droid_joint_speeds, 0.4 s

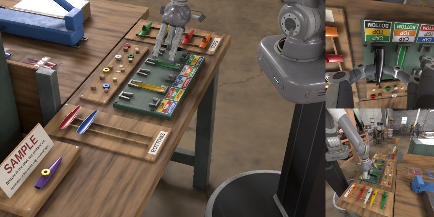R joints 65 29 13 119 -7 37 -121, 368 -354 40, 12 7 -99, 56 82 12, 16, tips 0 -22 158, 30 110 168, 0 17 160, -30 110 168. Torso joints 793. Base. Camera 790 1213 976, -19 -78 -60, -97 23 1

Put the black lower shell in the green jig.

[0.03, 0.01, 0.01, -0.02, 0.00, 0.03, -0.06, 0.99, 0.000, 0.000, 0.000, 0.000, 0.000, 0.000, 0.000, 0.000, 0.000, 0.000, 0.000, 0.000, 0.000, 0.000, 0.000, 0.000]
